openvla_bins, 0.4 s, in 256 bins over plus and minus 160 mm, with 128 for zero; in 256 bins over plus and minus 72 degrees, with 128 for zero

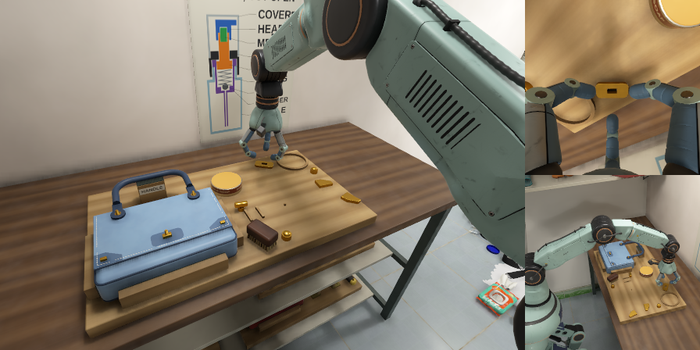R 5 -58 797, -5 83 55, -78 -37 51, 49, tips 0 -33 134, 28 16 134, -28 16 134. Base. Camera 462, 4 -83 -56

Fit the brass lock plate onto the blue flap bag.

127 152 144 128 127 127 89 128 128 128 128 128 128 128 128 128 128 128 128
